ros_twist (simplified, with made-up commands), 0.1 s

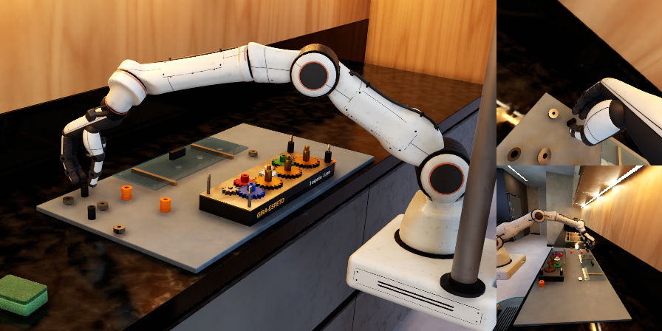R 835 320 65, 0 0 -100, 100 0 0, 23, tips 22 44 177, 34 89 178, 9 89 178, -14 57 94, -30 55 85. Base. Camera -362 1471 736, 50 -79 -36, -83 -55 5

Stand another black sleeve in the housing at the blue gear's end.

twist: {linear: {x: -0.003, y: -0.003, z: -0.062}, angular: {x: 0.00, y: 0.00, z: 0.00}}
gripper: {position: 0.023}
thumb: {thumb_x: 0.000, thumb_y: 0.000, thumb_z: 0.000}
index: {index_x: 0.000, index_y: 0.000, index_z: 0.000}
middle: {middle_x: 0.000, middle_y: 0.000, middle_z: 0.000}
ring: {ring_x: 0.000, ring_y: 0.000, ring_z: 0.000}
little: {little_x: 0.000, little_y: 0.000, little_z: 0.000}
cmd_vel: {linear: {x: 0.000, y: 0.000}, angular: {z: 0.00}}
